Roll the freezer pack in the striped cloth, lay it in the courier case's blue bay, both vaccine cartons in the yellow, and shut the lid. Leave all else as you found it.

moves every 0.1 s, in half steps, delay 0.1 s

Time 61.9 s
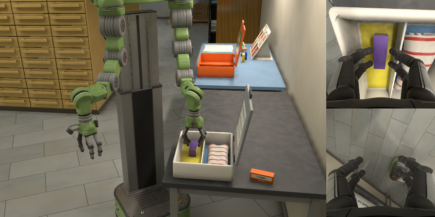C523 R414702591505600493438509578080t518452646i518548646m482548646r482452646e427648671 L534715639500600500599500484038t518527646i518473646m482473647r482529647e526660716

L532398486499500490500i500497500m500497500
L547408478498500484500
L558412473498500482500
L562416474499500480500
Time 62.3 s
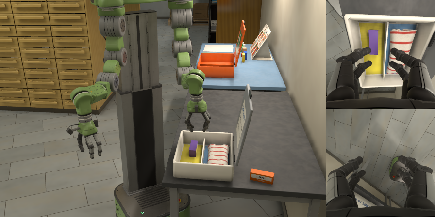C523 R414702591506600493438509578080t518452646i518548646m482548646r482452646e427648671 L541695635509600498598491484044t518530646i518470646m482470647r482530647e527654709

L564416472497500479500
L564416472497500479500
L562416474497500479500
L562416474497500479500
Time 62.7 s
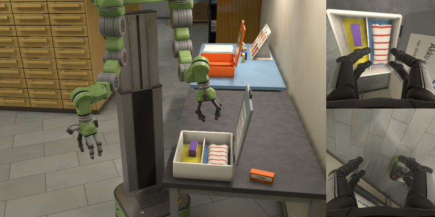C523 R414702591505600493438509578080t518452646i518548646m482548646r482452646e427648671 L555677629523597496596477484044t518530646i518470646m482470647r482530647e530645701

L562416474497500477500
L564416472497500477500
L562418472497500479500
L562418474497500479500
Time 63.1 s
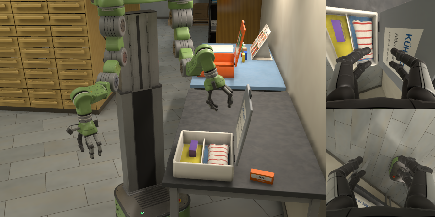C523 R414702591505600493438509578080t518452646i518548646m482548646r482452646e427648671 L569660622537593494591462485044t518530646i518470646m482470647r482530647e533636692

L562418474497500479500
L564418474495500479500
L560422475494500481500
L551430478496500483500
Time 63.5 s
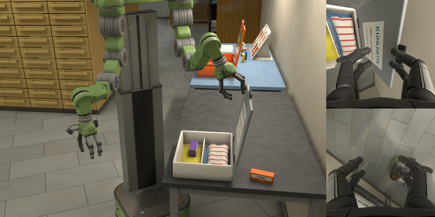C523 R414702591505600493438509578080t518452646i518548646m482548646r482452646e427648671 L582643616550586492585449486044t518530646i518470646m482470647r482530647e537627685

L536452487498500488500
L519476496499500492500
L506490503
hold
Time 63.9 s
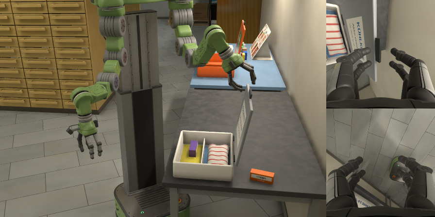C523 R414702591505600493438509578080t518452646i518548646m482548646r482452646e427648671 L589634612556582491581443487044t518530646i518470646m482470647r482530647e538623682

hold
hold
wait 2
L501500504
hold
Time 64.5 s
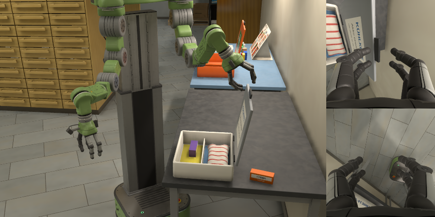C523 R414702591505600493438509578080t518452646i518548646m482548646r482452646e427648671 L588634612557582491581443487044t518530646i518470646m482470647r482530647e538623682

hold
hold
L520526503i500501500m500501500r500499500
L534554498t500496500i500506499m500507499r500493499
L526564499t500499500i500502500m500503500r500498500
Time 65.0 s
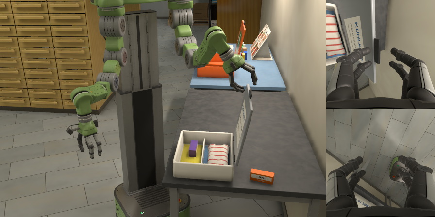C523 R414702591506600493438509578080t518452646i518548646m482548646r482452646e427648671 L591638612557582491581443487044t518530646i518470646m482470647r482530647e538624683

L508554503t500498500i500503500m500503499r500497499
L497538506t500495499i500507499m500508498r500492498
L489518507t500496500i500504500m500505500r500496500
L458504511t500496501i500504501r500497501
